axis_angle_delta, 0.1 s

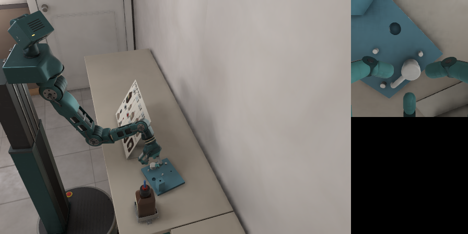R 521 -100 77, 0 0 -100, -61 79 0, 47, tips 0 -32 137, 28 16 136, -28 16 136. Base. Camera 463 -1207 1377, 12 75 -66, 99 -13 3

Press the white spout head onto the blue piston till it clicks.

position: 0.3 1.6 -1.5; rotation: 0.68 -0.60 0.42 0.3; gripper: 4.7; thumb: 0.0 -0.1 0.0; index: 0.0 0.0 0.0; middle: 0.0 0.0 0.0
base: 0.0 0.0 0.0
